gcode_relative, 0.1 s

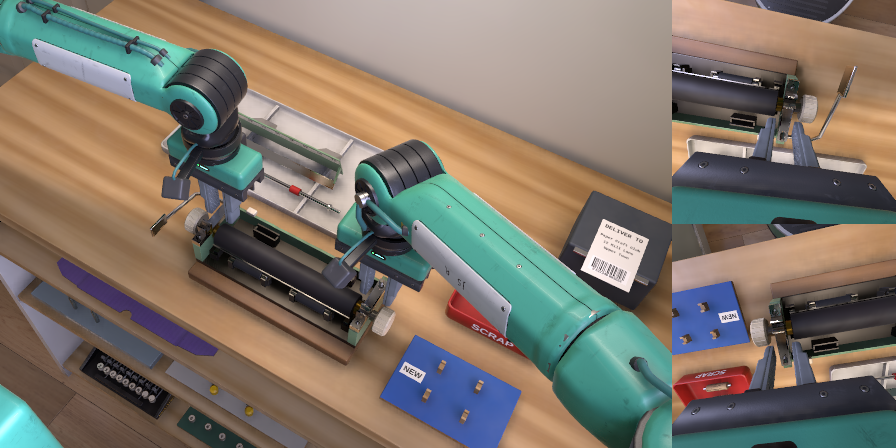R 521 -236 75, -1 0 -100, -1 100 0, 22. L 517 2 76, 0 0 -100, -1 100 0, 22. Base. Camera 102 -382 812, 52 27 -81, 51 -86 5

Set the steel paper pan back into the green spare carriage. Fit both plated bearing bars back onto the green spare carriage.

T2 G91 G1 X0.0 Y0.0 Z0.0 A0.0 B0.0 C0.0 S25.4
